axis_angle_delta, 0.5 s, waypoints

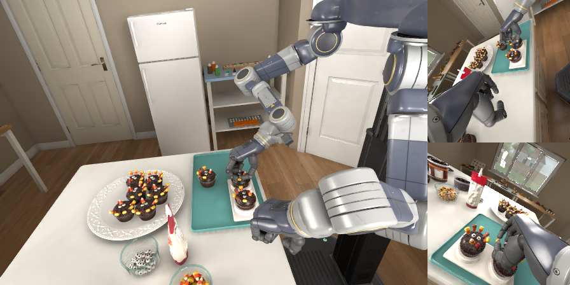R 435 79 81, 25 26 -93, 96 8 28, 2, tips 18 34 106, 18 57 108, 7 44 69, -10 41 61, -21 40 55. L 391 354 147, 1 0 -100, -58 81 0, 9, tips 18 -30 106, 18 -65 108, 7 -43 74, -10 -40 66, -22 -39 59. Base. Camera 495 651 575, 1 -86 -52, -99 5 -10

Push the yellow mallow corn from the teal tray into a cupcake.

right position: -0.1 -0.5 -0.6; rotation: 0.99 -0.02 -0.17 0.3; gripper: 0.0; thumb: -0.1 0.3 -0.2; index: 0.0 -0.3 -0.2; middle: 0.0 0.0 0.0; ring: 0.0 0.0 0.1; little: 0.1 0.0 0.1
left position: 0.0 0.0 0.0; gripper: 0.9; thumb: 0.0 0.0 0.0; index: 0.0 0.0 0.0; middle: 0.0 0.0 0.0; ring: 0.0 0.0 0.0; little: 0.1 0.0 0.0
base: 0.0 0.0 0.0
